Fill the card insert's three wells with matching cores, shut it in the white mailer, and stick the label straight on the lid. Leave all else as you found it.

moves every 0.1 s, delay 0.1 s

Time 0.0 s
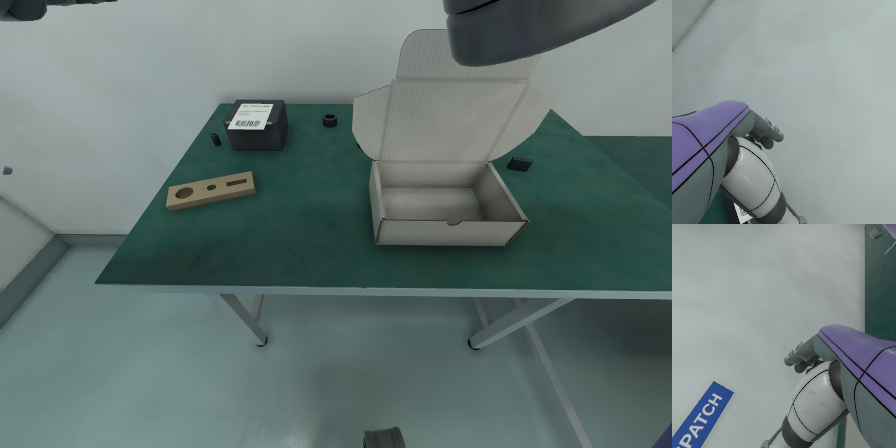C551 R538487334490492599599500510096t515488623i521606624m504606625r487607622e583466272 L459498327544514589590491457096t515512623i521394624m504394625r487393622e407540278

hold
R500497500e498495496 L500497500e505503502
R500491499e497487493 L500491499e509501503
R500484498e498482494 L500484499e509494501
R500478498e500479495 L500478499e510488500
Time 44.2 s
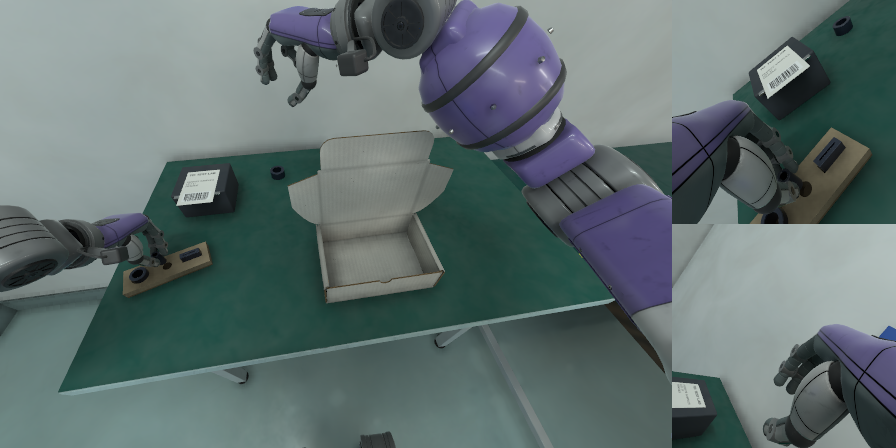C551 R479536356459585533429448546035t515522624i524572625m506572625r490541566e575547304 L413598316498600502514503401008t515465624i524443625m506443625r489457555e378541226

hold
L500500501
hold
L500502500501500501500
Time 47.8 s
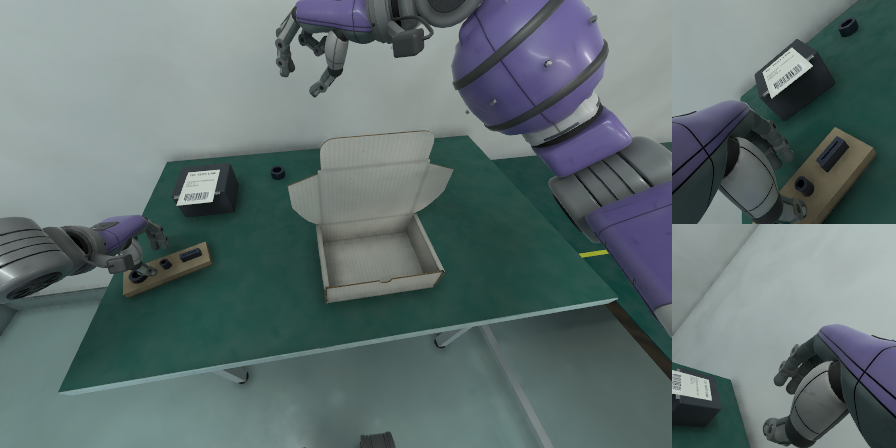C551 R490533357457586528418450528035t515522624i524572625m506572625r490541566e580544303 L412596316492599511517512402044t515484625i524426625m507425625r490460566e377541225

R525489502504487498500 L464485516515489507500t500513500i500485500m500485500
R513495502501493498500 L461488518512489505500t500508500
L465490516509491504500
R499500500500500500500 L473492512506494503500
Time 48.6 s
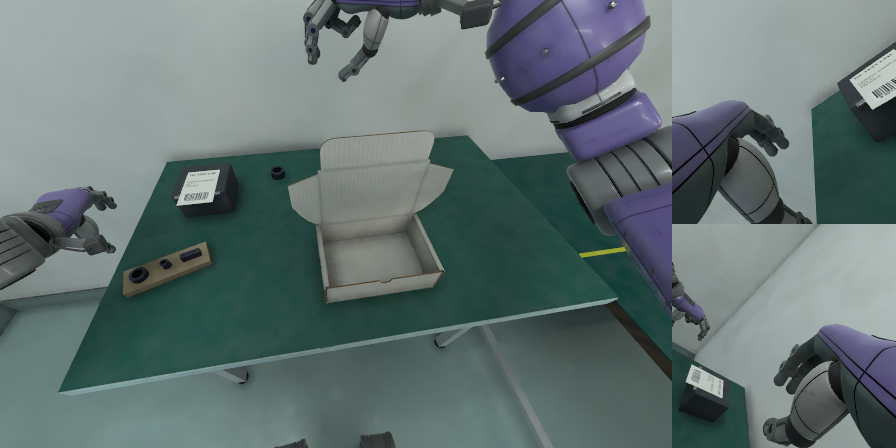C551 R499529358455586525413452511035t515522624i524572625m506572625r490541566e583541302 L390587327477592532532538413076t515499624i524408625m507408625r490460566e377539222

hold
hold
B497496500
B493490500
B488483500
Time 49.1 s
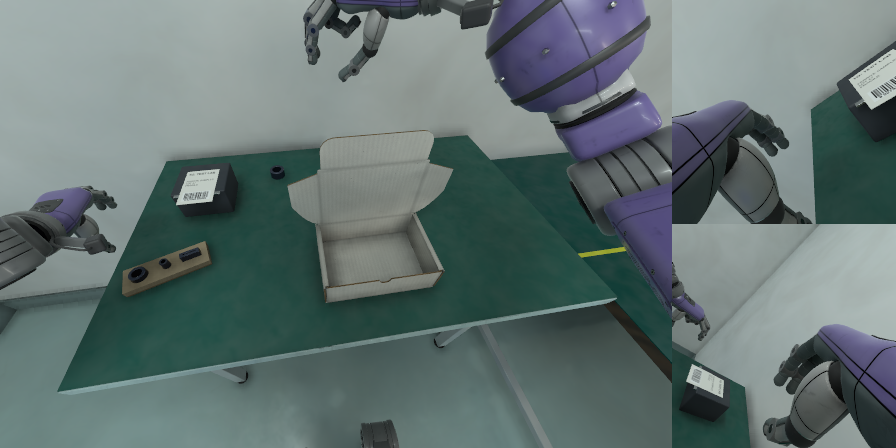C551 R499529358455586525413452511035t515522624i524572625m506572625r490541566e583541302 L390587327478592532532538413076t515499624i524408625m507408625r490460566e377539222

B483476499
B479471499
B477468499
B476466499
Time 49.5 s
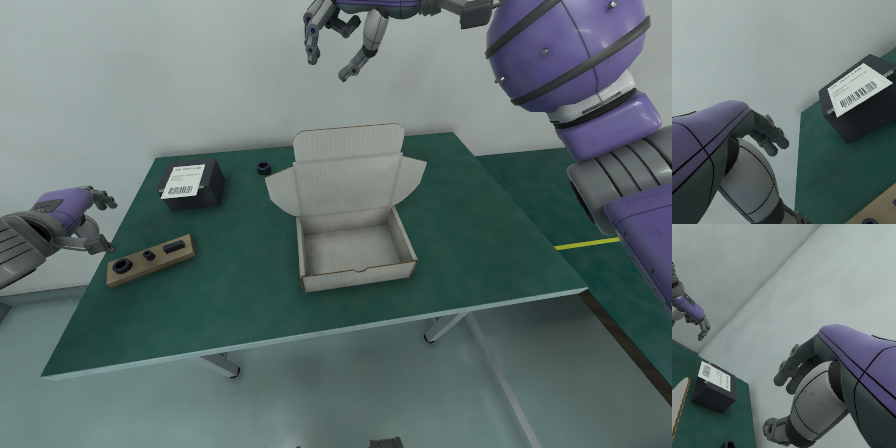C551 R499529358455586525413452511035t515522624i524572625m506572625r490541566e581541303 L390587327477592532532538413076t515499624i524408625m507408625r490460566e375539223

B476467499
R501500500 B478469499
B480472499
B483477500
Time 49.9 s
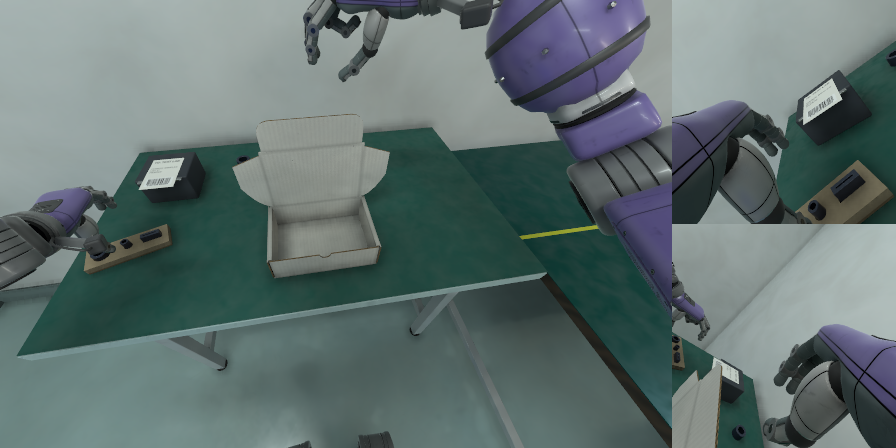C551 R499529358455586525413451511035t515522624i524572625m506572625r490541566e581541303 L390587327477592532532538413076t515499624i524408625m507408625r490460566e375539223

B488484500
B493491500
hold
hold
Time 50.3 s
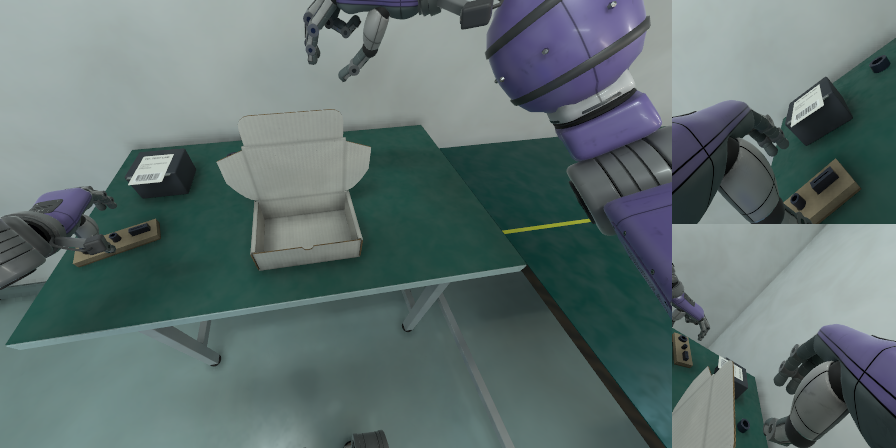C551 R499529358455586525413451511035t515522624i524572625m506572625r490541566e583541303 L390587327477592532532538413076t515499624i524408625m507408625r490460566e376539222

hold
hold
hold
L492507505497498497500
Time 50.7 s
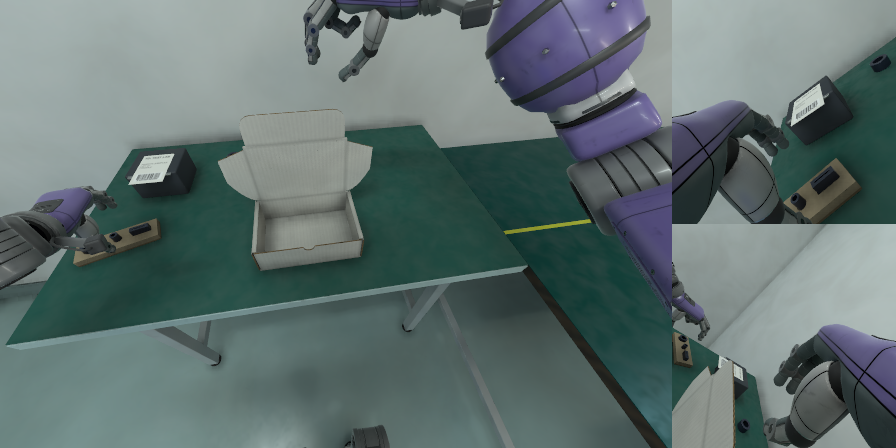C551 R499529358455586525413452511035t515522624i524572625m506572625r490541566e583541302 L390587327477592532532538413076t515499624i524408625m507408625r490460566e377539222

L482515510492496493500
L474520515486494489500
L471523517482493485500
L480520513483494486500
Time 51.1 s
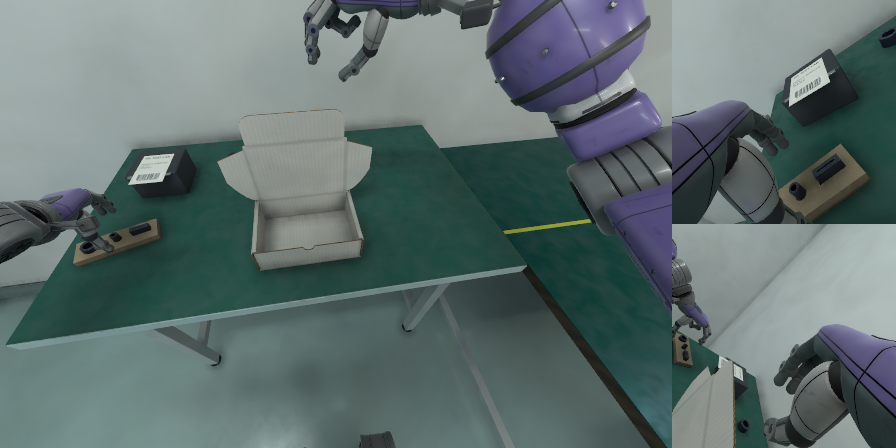C551 R499529358455586525413452511035t515522624i524572625m506572625r490541566e583541302 L382594331488598516541520411076t515499624i524408625m507408625r490460566e378543227

L490516507487496490500
L496509503493499495500
hold
hold
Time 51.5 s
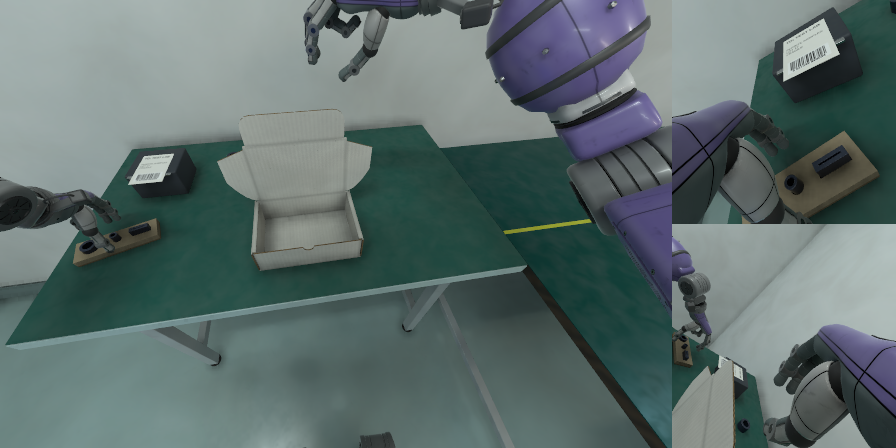C551 R499529358455586525413452511035t515522624i524572625m506572625r490541566e583541302 L378600333500600500546500411076t515499624i524408625m507408625r490460566e381547236

hold
L501508499t500496500i500503500m500503500
L501516499t500494500i500505500m500505500
L500518500i500505500
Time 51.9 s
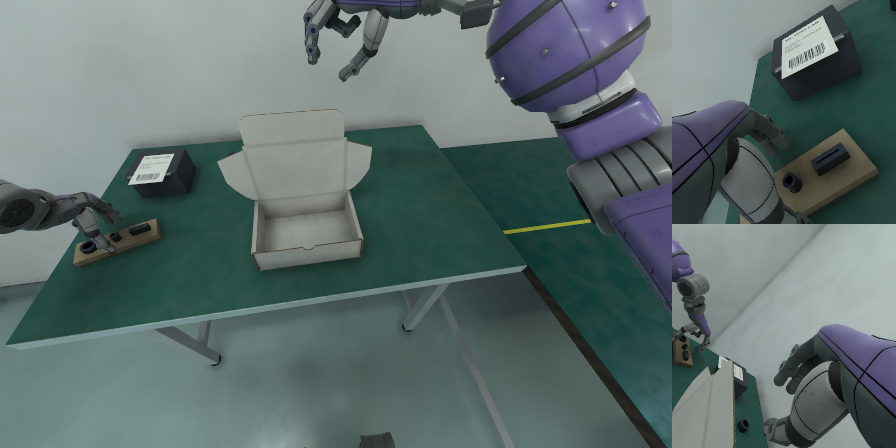C551 R499529358455586525413452511035t515522624i524572625m506572625r490541566e583541302 L378602333500600500546500411073t515497624i524410625m507409625r490460566e381547236

L500515500t500497500i500501500m500501500
L500509500t500492500i499504500m500504500r500500499
L500503500t500498500i500502500m500501500r499500500
Lt500492500i499505500m500505500r500500499
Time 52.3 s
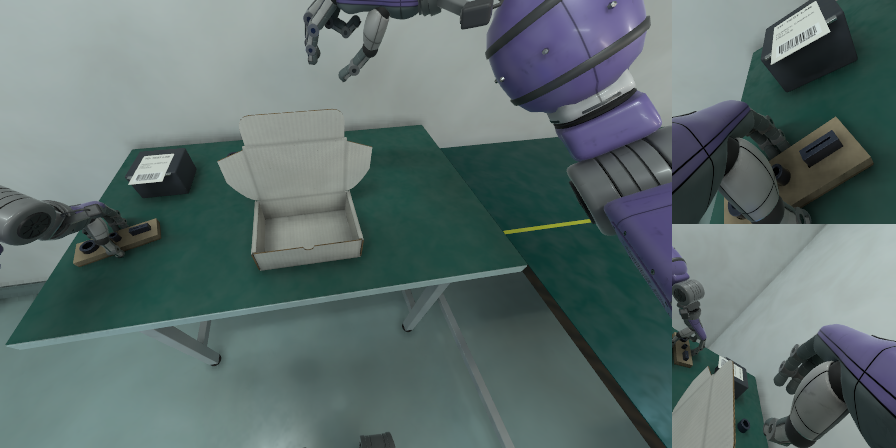C551 R499529358455586525413452511035t515522624i524572625m506572625r490541566e583541302 L378607333500600500546500411062t515490624i524414625m507413625r490460566e382550237

Lt500499500i500502500m500503500r500500501
Lt500496500i500505500m500505500
Lt500501500i500505500m500505500
Li500505500m500505500
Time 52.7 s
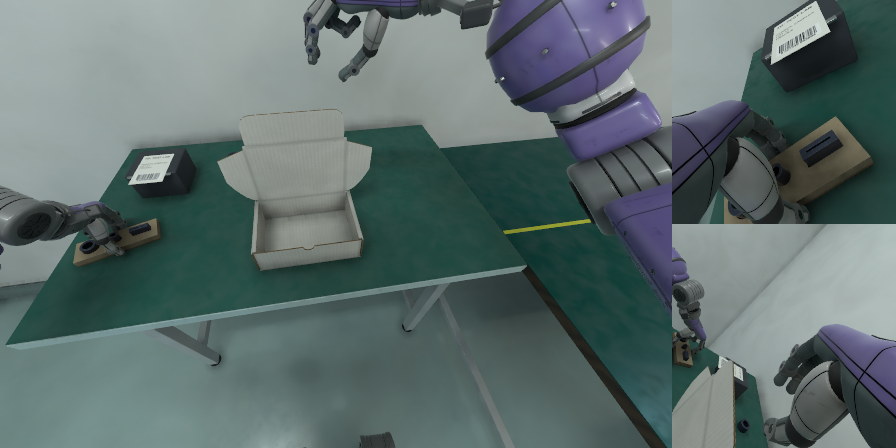C551 R499529358455586525413452511035t515522624i524572625m506572625r490541566e583541302 L378607333500600500546500411055t515488624i524418625m506417625r490460566e382550237

Li500499500m500505500
Li500501500m499500500
Lt500492500i500503500m500502500r500500499
Lt500486499i500507500m500506499r500500497
L500499500t501481498i499509499m500508498
L500495500t501483498i499509499m500509498r500500497
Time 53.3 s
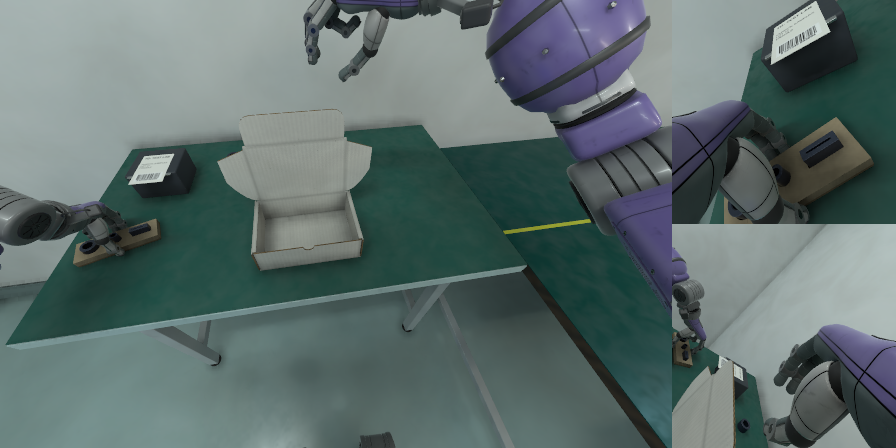C551 R499529358455586525413452511035t515522624i524572625m506572625r490541566e583541302 L378607333500600500546500411053t515487625i524420626m506420625r490460565e382550237

L500489500t501482498i499511499m500510498r500500497
L500485500t501482497
L499486500r500500497
L499492500r500500497
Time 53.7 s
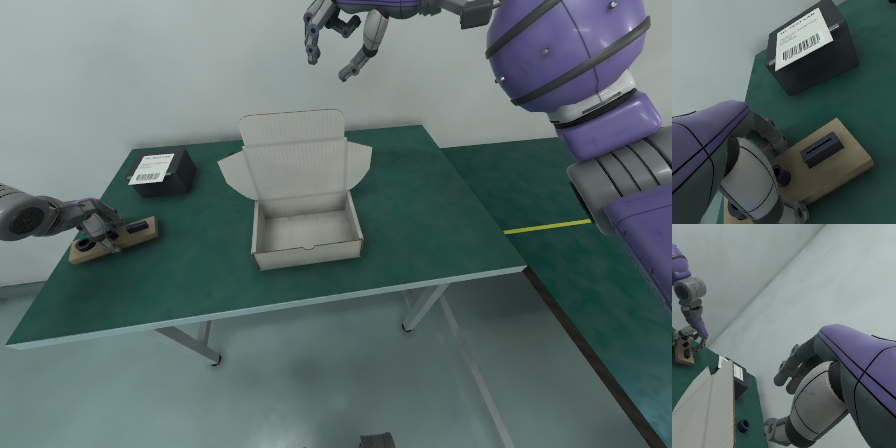C551 R499529358455586525413452511035t515522624i524572625m506572625r490541566e583541302 L379604333500600500546500411051t515487625i524421626m507421625r490460562e381549236

hold
Lm499509498r500499497
hold
L502498500
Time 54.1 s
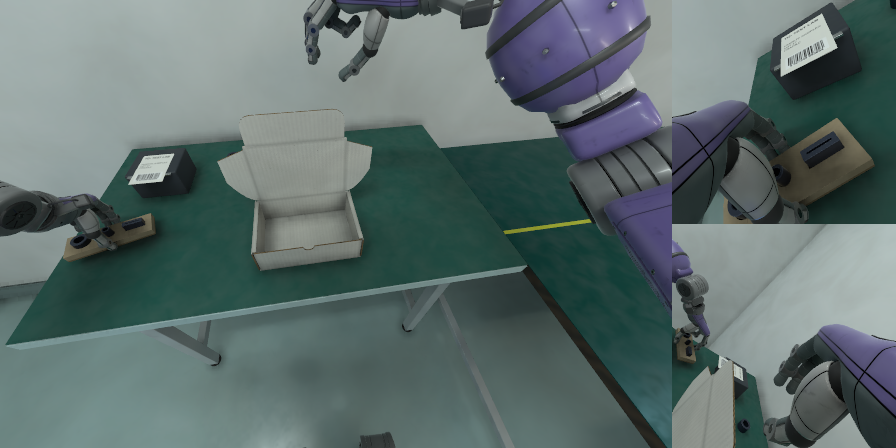C551 R499529358455586525413452511035t515522624i524572625m506572625r490541566e583541302 L378602333500600500546500411051t515487624i524421626m506421625r490459558e381548236

L507490498500502500500r500499499
L515481495500505500500
L525474490500507500500
L534472487500508500500r500499499
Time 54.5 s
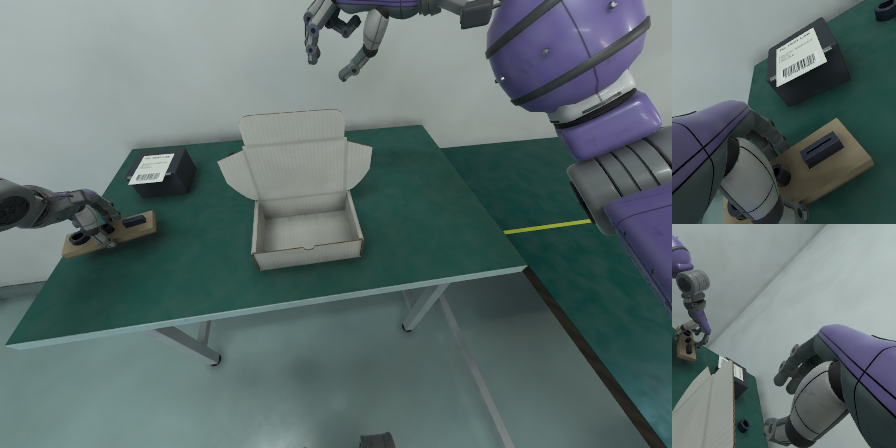C551 R499529358455586525413452511035t515522624i524572625m506572625r490541566e583541302 L383597331500600500542500409051t515487624i524421626m506421625r490458556e380546235

L540474486500508499500
L542478486500508499500e497490496
L544482486500508500500e499493501
L546485487499508500500e500498504
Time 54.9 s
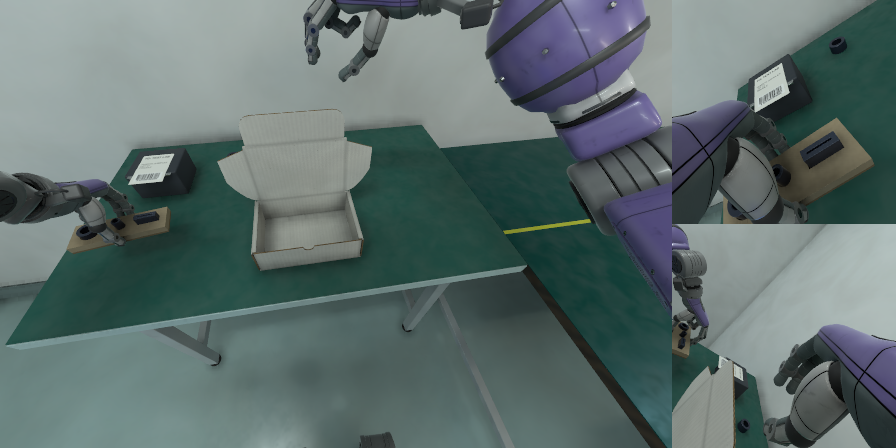C551 R499529358455586525413452511035t515522624i524572625m506572625r490541566e583541302 L400586325500600501531501405051t515487624i524421626m506421625r490457556e378542232

L547488489499507499500
L548491491500506499500
L550494493500505500500
L550497496500505500500
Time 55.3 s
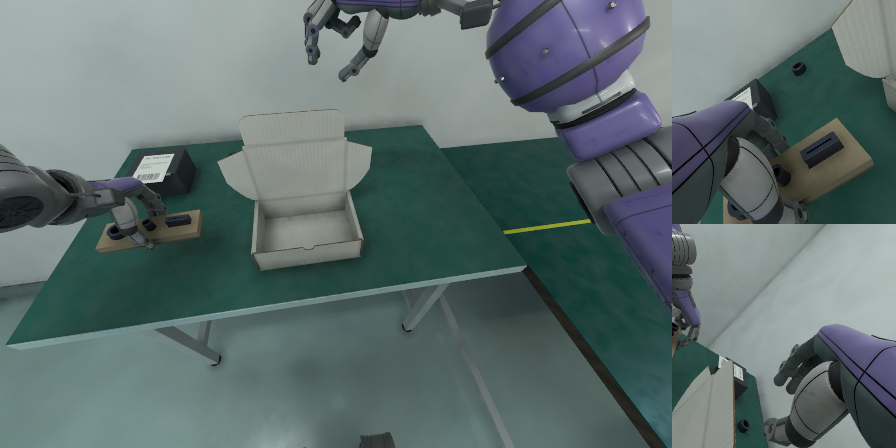C551 R499529358455586525413452511035t515522624i524572625m506572625r490541566e583541302 L421582321500600501521501402051t515487624i524421626m506421625r490457556e379543235

L550499499500504500500
L550500502500504499500
L550502506499504499500e524517539
L548503510499503500500e527514540
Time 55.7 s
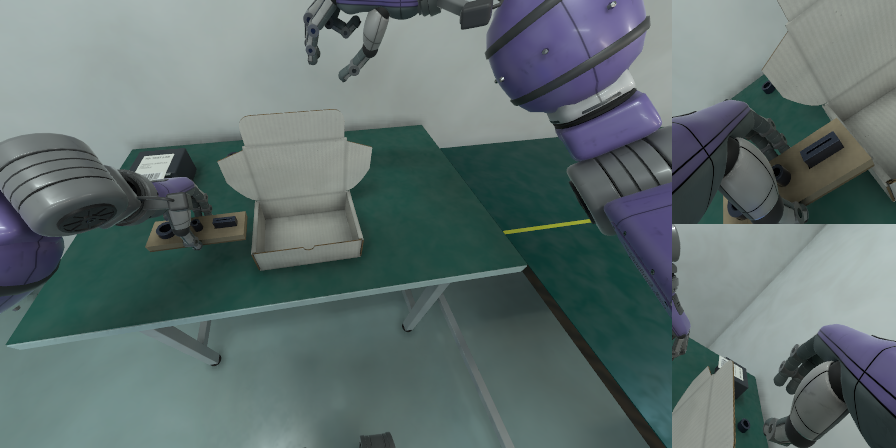C551 R499529358455586525413452511035t515522624i524572625m506572625r490541566e583541302 L442581320501600501515501401051t515487624i524421626m506421625r490457556e386551249

L549502513500502500500
L548502515
L548503518
L545503519
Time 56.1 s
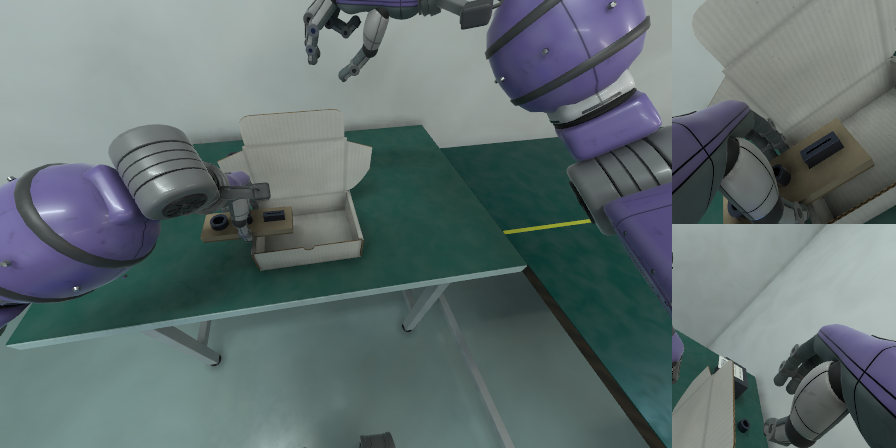C551 R499529358455586525413452511035t515522624i524572625m506572625r490541566e583541302 L463583326500600500513500401051t515487624i524421626m506421625r490457556e400557266

L545504521501499500500e540503531
L541505521501498500500
L532508518
L520510512500499500500
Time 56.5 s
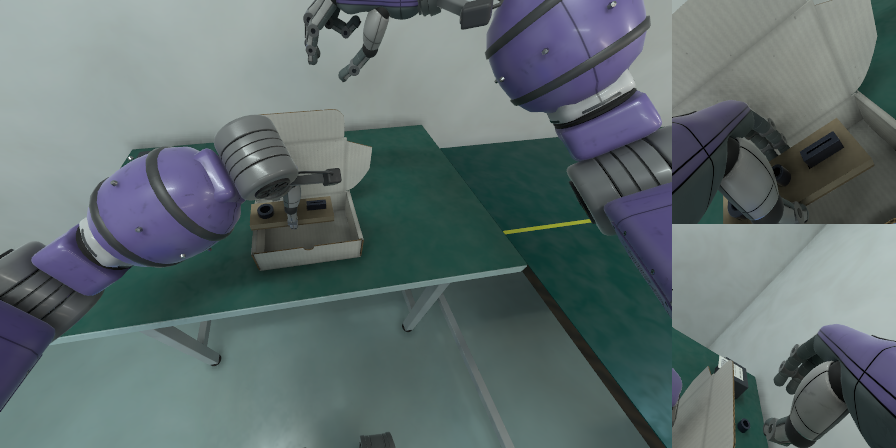C551 R499529358455586525413452511035t515522624i524572625m506572625r490541566e583541302 L481585335500600501515500401051t515487624i524421626m506421625r490457556e417560279

L510507506
hold
hold
hold
hold
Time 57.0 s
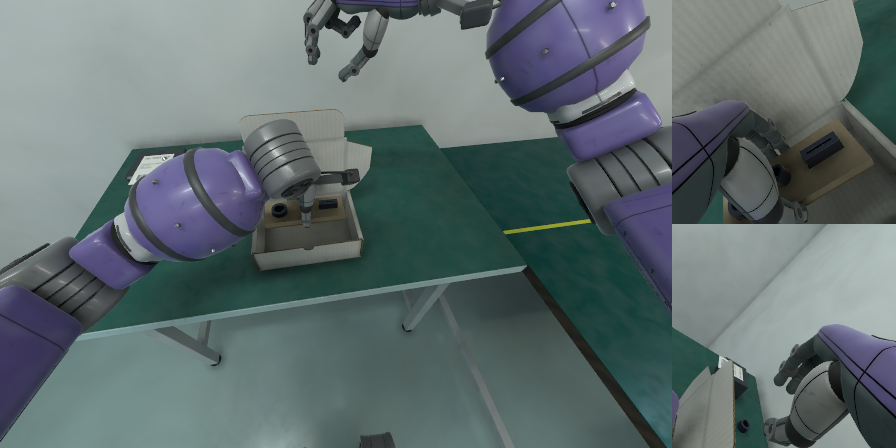C551 R499529358455586525413452511035t515522624i524572625m506572625r490541566e583541302 L485587337500600500516500401051t515487624i524421626m506421625r490457556e423561281

L500510500
L500520500
L500529500
L500532500e498512492
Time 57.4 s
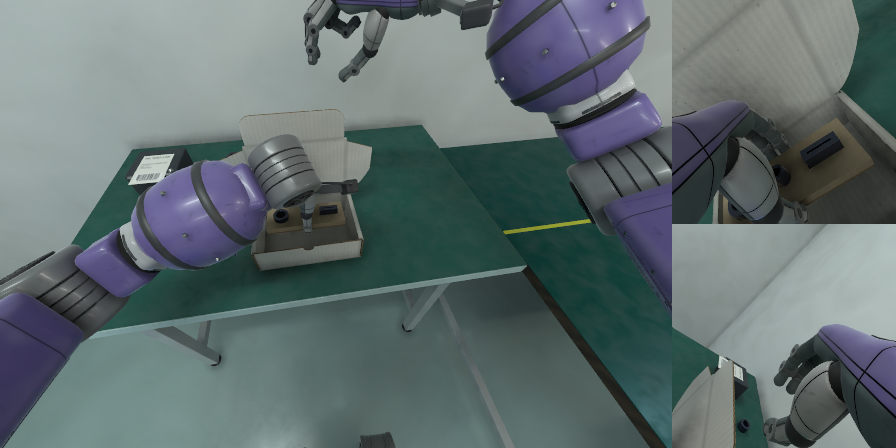C551 R499529358455586525413452511035t515522624i524572625m506572625r490541566e583541302 L485593337500600500516500401051t515487624i524421626m506421625r490457556e423563280

L500530499e498510492
L500524499e499509493
L500513500e500505496
hold
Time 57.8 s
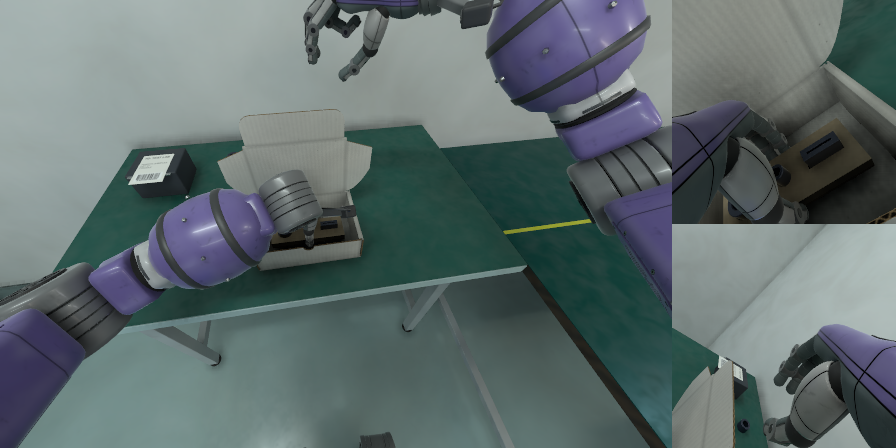C551 R499529358455586525413452511035t515522624i524572625m506572625r490541566e583541302 L485605337500600500516500401051t515487624i524421626m506421625r490457556e423567277

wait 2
L500500500
L500502500
L500503500
L500503500
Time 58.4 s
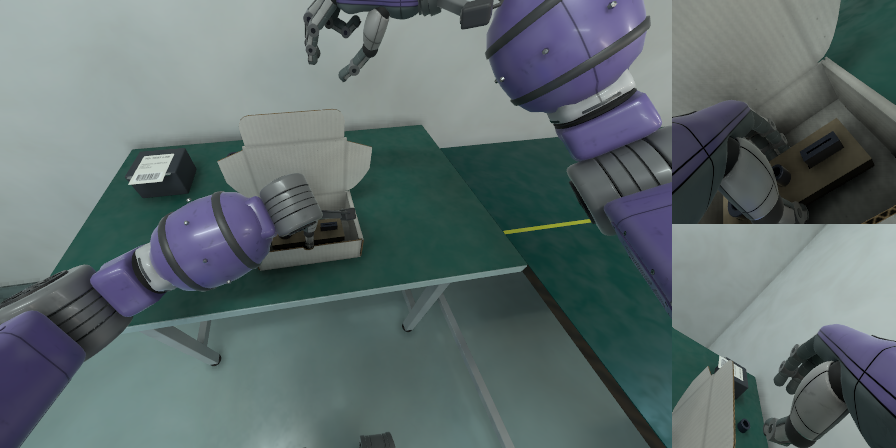C551 R499529358455586525413452511035t515522624i524572625m506572625r490541566e583541302 L485606337500600501516500401051t515487624i524421626m506421625r490457556e423568276

L500502500
L500501500
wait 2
L500501500t501491499i500505499m500504499
Lt500499500i500501500m500501500
Lt500501500i500499500m500499500
Lt500501500i500498500m500498500
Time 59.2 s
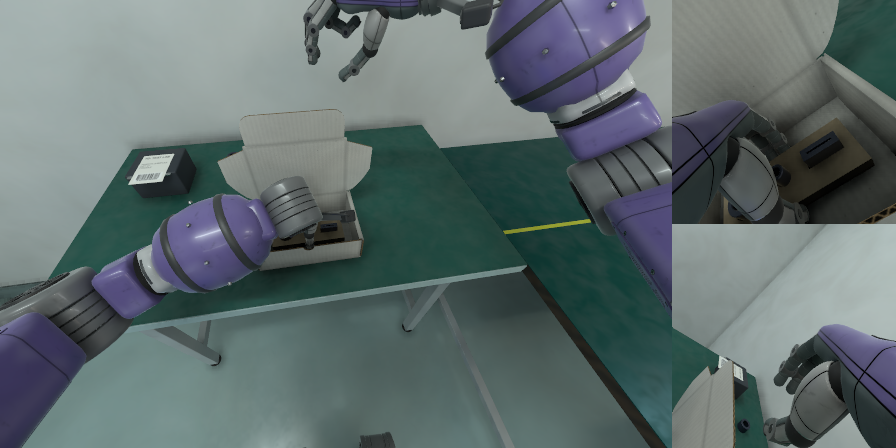C551 R499529358455586525413452511035t515522624i524572625m506572625r490541566e583541302 L485607337500600500516500401053t515488624i524420626m506420625r490457556e423569276

Lt500502500i500497500m500497500
Lt500502500i500497500m500497500
Lt500507500i500493500m500493500r500501504
Lt500507500i500492500m500492500r500501505
Lt500507500i500493500m500493500r500501505
Li500498500m500495500r500501506
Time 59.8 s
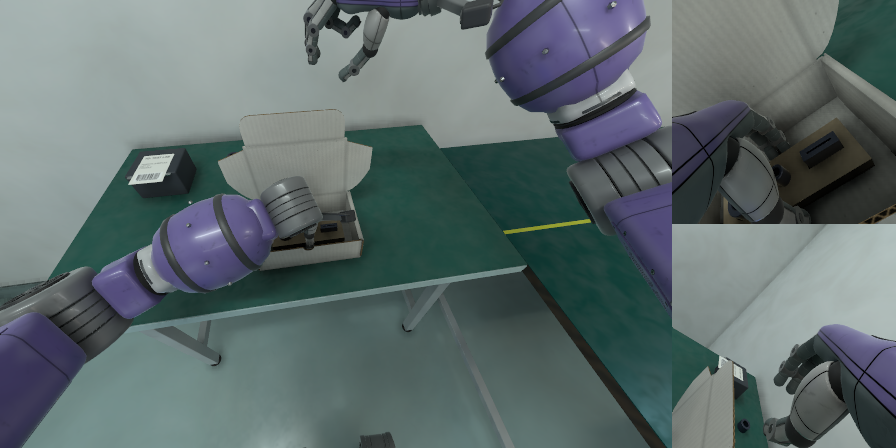C551 R499529358455586525413452511035t515522624i524572625m506572625r490541566e583541302 L485607337500600500516500401065t515493624i524413626m506414625r490458559e423568276

Li500501500r500501505
Lt500499500i500499500m500500501r500501505
Lt500491500i500502500m500505500r500501501
Lt501484500i499505500m500508500r500500497
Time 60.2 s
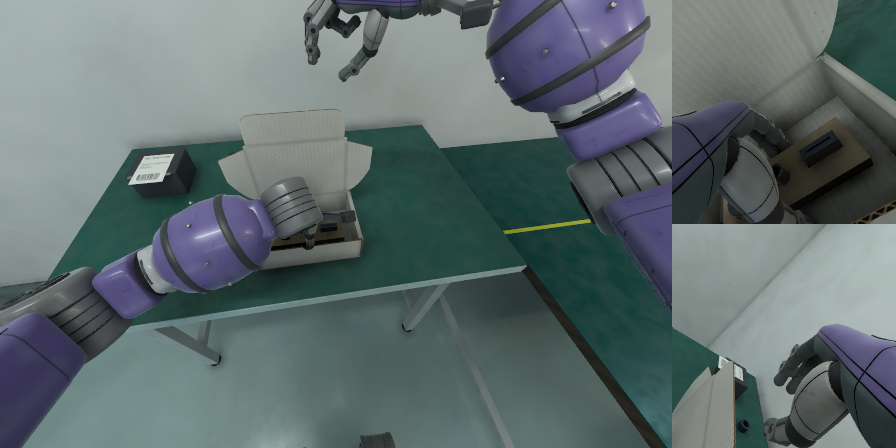C551 R499529358455586525413452511035t515522624i524572625m506572625r490541566e583541302 L485607337500600501516501401071t515497624i524411626m506410625r490459565e423569276

Lt501481499i499508500m500510499r500500497
R502506499500503500500 L500494500t501485499i499508500r500500497
R505515496501509499500 L500483501t499509500i501497500m500496501r500500503
R511524486503508497500 L500469501t499500500i501501500m500502500
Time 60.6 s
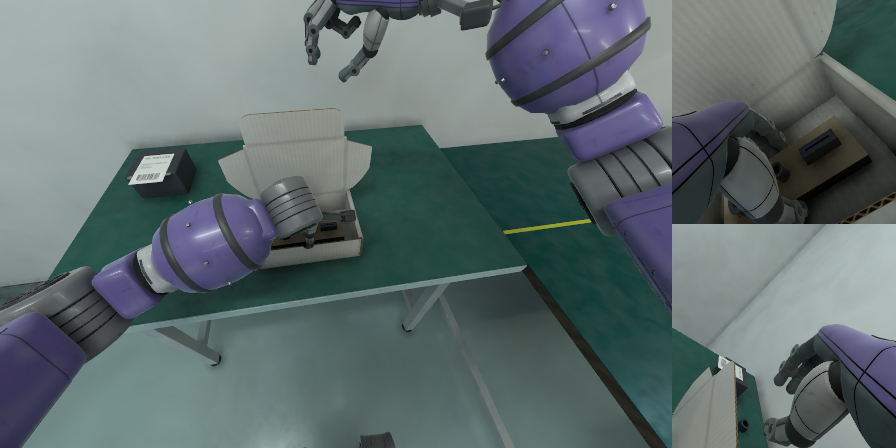C551 R499530358456586526413452512035t515522624i524572625m506572625r490541566e584541302 L485606337500600500516500401052t516484624i523416626m506417625r490460563e423568276

R517531472505499495500 L500458500t500491499i500504500m500505500r500500501e499482512
R523536472506485493500 L497460495505507500500t501481497i499509499m500510498r500500497
R527538484508471492500 L491471487512520499500t501482497i499509499m500509498r500500497
R522530496507469493500 L487484485514524499500t499502501i500502500m500502501r500500502
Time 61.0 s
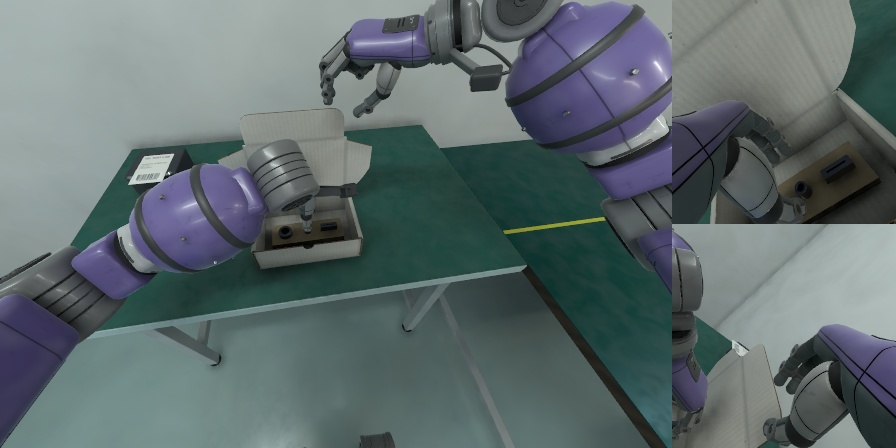C551 R506542349461587531410457508035t515522624i524572625m506572625r490541566e594547293 L485591337500600503512503401043t516478624i523420626m506421625r490460564e420562279

R510514501503482497500 L491494491508514499500t499506502i501504500m500503501
Li501504500m500503501
R501500501500499500500 Lm500504500
Lt501495499i500502500
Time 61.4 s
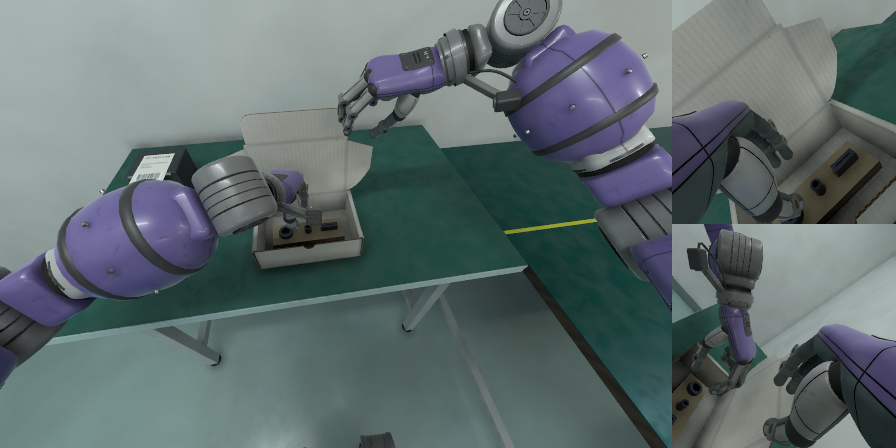C551 R512550348458587525410462480035t515522624i524572625m506572625r490541566e593550293 L482586333504599516490516402037t515478624i524426625m506426625r490460566e410562272

Lt500501500
R501502502501495499500 L496498497502505500500t500501500
R507509510503480497500 L484490489510519501500
R509514517504468496500 L472484482515531503500
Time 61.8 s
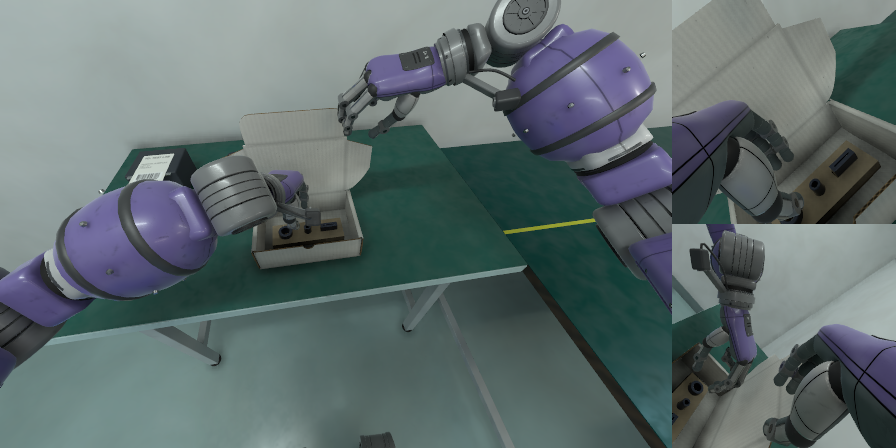C551 R512550348458587524410463477035t515522624i524572625m506572625r490541566e592550294 L481586333504599517488517402034t515477624i524428625m506428625r490460566e408561271

R506513519503466496500 L469481484512535504500
R504511520502470495500 L472479490507534504500
R503509517502476495500 L474477496506532504500
R501506511501483497500 L475478501506529504500
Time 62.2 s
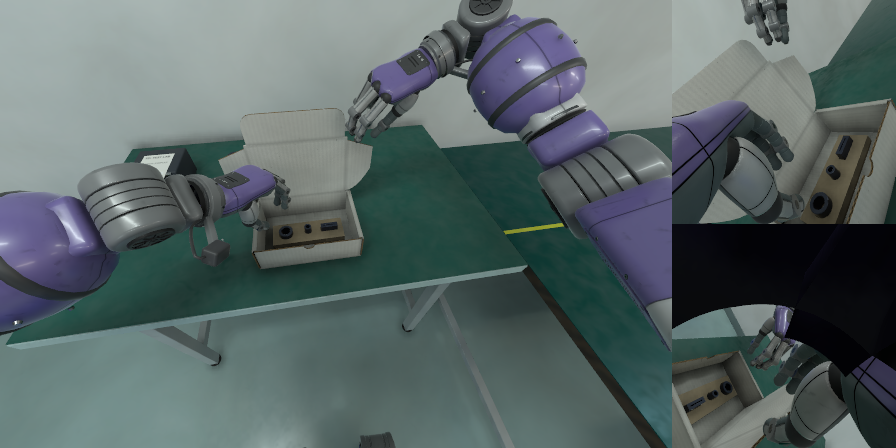C551 R516555355455589508428469438035t515522624i524572625m506572625r490541566e575542306 L470579327510595529444530422035t515478624i524428625m506428625r490460566e389550254

R500505508501488497500 L475477504506528503500
R500503505501492498500 L476478507506528503500
R499501502501496498500 L477478512506529503500
R500500501 L479477515507530503500e508505516
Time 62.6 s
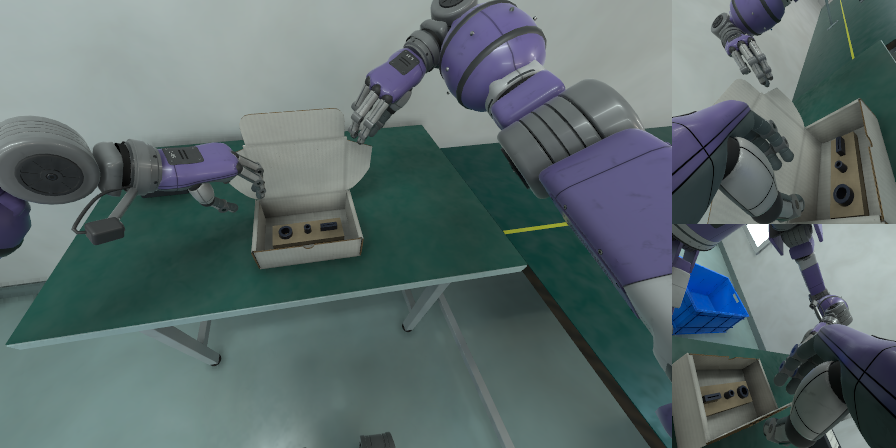C551 R516558359457590500441472424035t515522624i524572625m506572625r490541566e561533311 L460569329518593532416531455035t515478624i524428625m506428625r490460566e382539248

L481478518506532503500
L481481523505535503500
L484482526504537502500
L490488524503533502500
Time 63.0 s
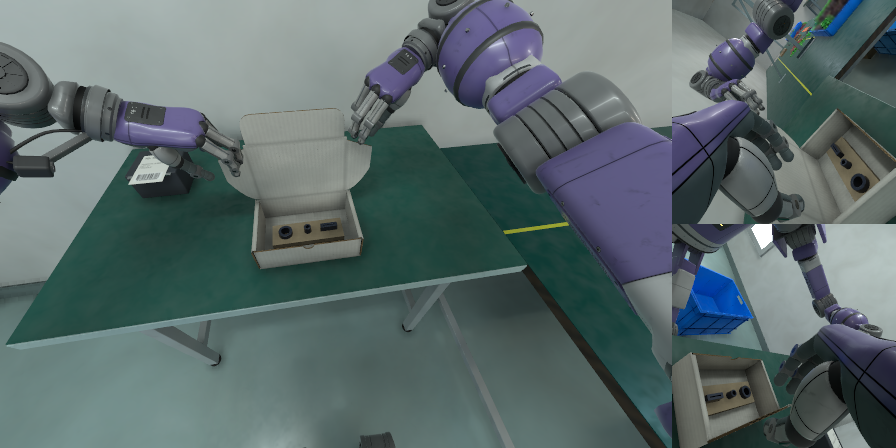C551 R516558359458591500442473423035t515522624i524572625m506572625r490541566e560532311 L451560337529591529405530501035t515478624i524428625m506428625r490460566e389540260

L495495522502527502500e539481547
L496498520501524502500e543475544
L499502516501521502500
L502506511501517501500
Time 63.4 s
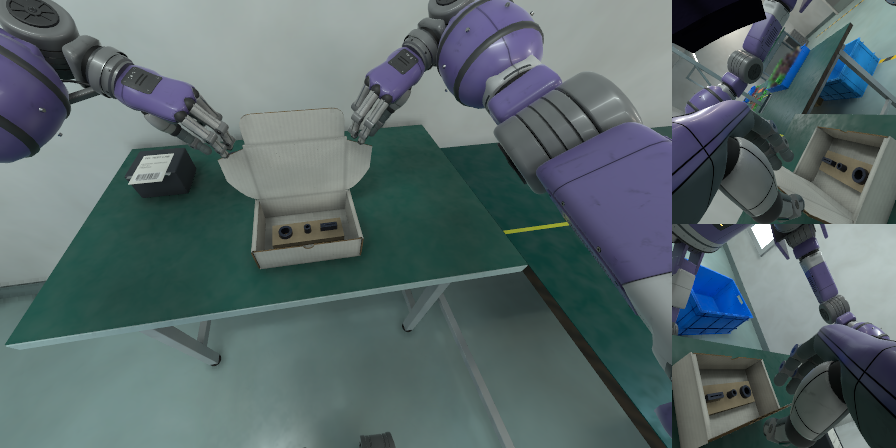C551 R516558359458591500442473423035t515522624i524572625m506572625r490541566e560532311 L448556346539590518414529542035t515478624i524428625m506428625r490460566e406533280

R500501500 L502505506501509501500
L501502502
L499501500500500502500
hold
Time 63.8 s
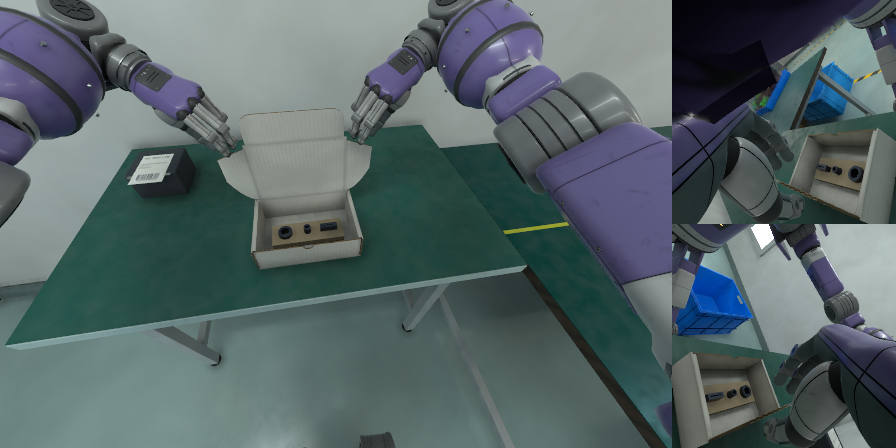C551 R516558359458591500442473423035t515522624i524572625m506572625r490541566e560532311 L449558348541590513422528555035t515478624i524428625m506428625r490460566e417529288

hold
L501500500
hold
R498506500 L501506500
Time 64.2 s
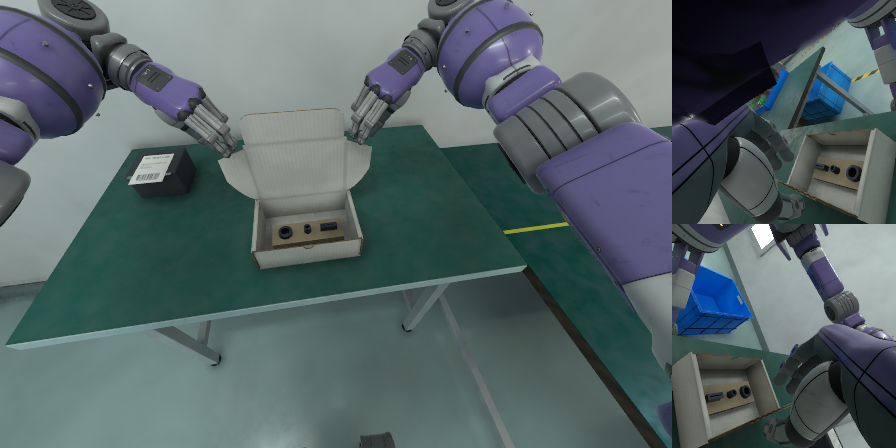C551 R516558359458591500442473423035t515522624i524572625m506572625r490541566e560532311 L449558348540591513421527555035t515478624i524428625m506428625r490460566e417529288

R495515500 L504515502
R494519500500503500500 L506519503500498500500
R494518499500507500500 L507518502500495500500
R496511498500514500500 L505512499500487500500
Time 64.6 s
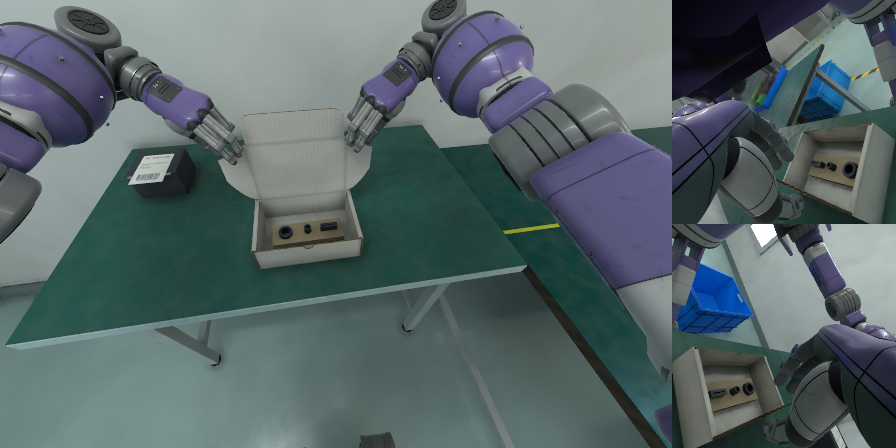C551 R514563359458591501440473424035t515522624i524572625m506572625r490541566e560536310 L450563349540591513420527554035t515478624i524428625m506428625r490460566e417532288

R496504495500522501500e541529483 L504505497500478500500
R497501493500527501500e547528478 L504500495500472500500e456515463
R498500492500528501500 L505498493501471499500e460511463
R497499492500529501500 L505500492501471499500e465507463
